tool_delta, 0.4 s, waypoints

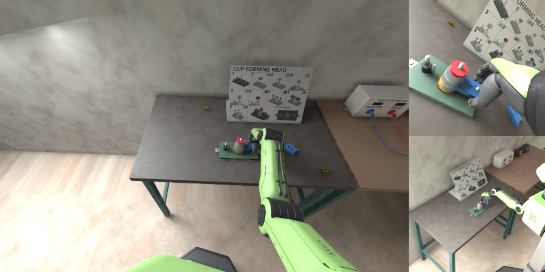R 235 697 495, 1 100 0, 8 0 100, 49, tips 15 14 124, 24 78 125, 7 79 125, -10 40 66. Base. Camera 752, 0 78 62, 100 0 0

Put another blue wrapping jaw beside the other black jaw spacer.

R469488472502502511501t500500500i500500500m500500500r500500499 B500500500
